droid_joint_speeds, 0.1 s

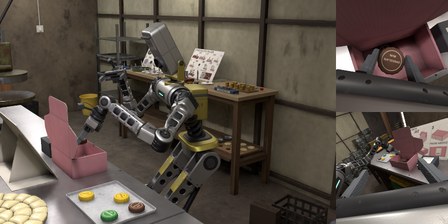R joints 25 36 34 128 -65 88 -6, 338 -230 314, 39 92 -7, 90 -40 -16, 110. L joints 56 48 -35 104 -124 87 23, 560 264 140, 60 -12 -79, -22 -98 -1, 57. Torso joints 288. Base. Camera 674 1996 703, -28 -93 -25, -96 29 0

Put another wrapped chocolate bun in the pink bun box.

[0.00, 0.00, 0.00, 0.01, 0.00, 0.00, 0.01, 0.00, 0.29, -0.47, -0.23, -0.65, 0.29, -0.05, -0.79, 0.52, 0.000, 0.000, 0.000, 0.00]
